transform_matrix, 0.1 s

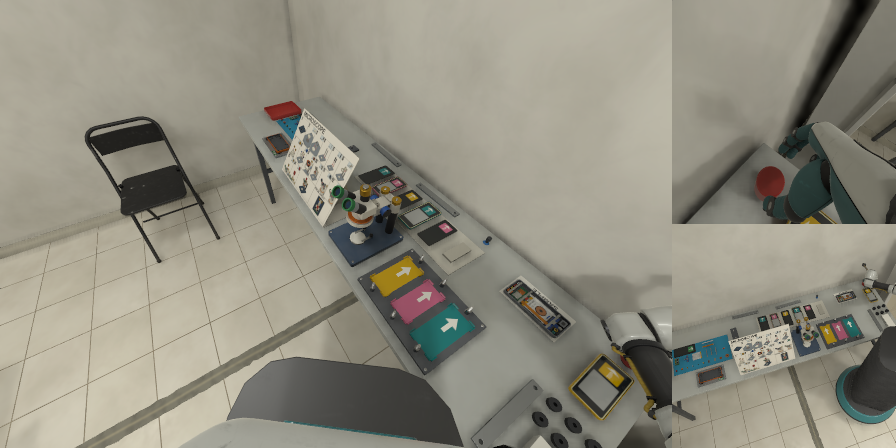R 283 -749 81, 27 -21 -94, -63 -78 -1, 59, tips 15 10 125, 23 83 126, 7 84 125, -10 41 66, -22 39 59. Base. Camera 73 1 739, 64 7 -76, 10 -99 -1
matrix: 0.727 -0.632 0.269 0.283 -0.596 -0.775 -0.208 -0.749 0.340 -0.009 -0.940 0.081; gripper: 0.059; thumb: 0.015 0.010 0.125; index: 0.023 0.083 0.126; middle: 0.007 0.084 0.125; ring: -0.010 0.041 0.066; little: -0.022 0.039 0.059
base: 0.000 0.000 0.000

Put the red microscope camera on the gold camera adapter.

matrix: 0.727 -0.632 0.270 0.283 -0.596 -0.775 -0.209 -0.749 0.341 -0.009 -0.940 0.074; index: 0.023 0.084 0.126; middle: 0.007 0.084 0.126; ring: -0.010 0.040 0.065
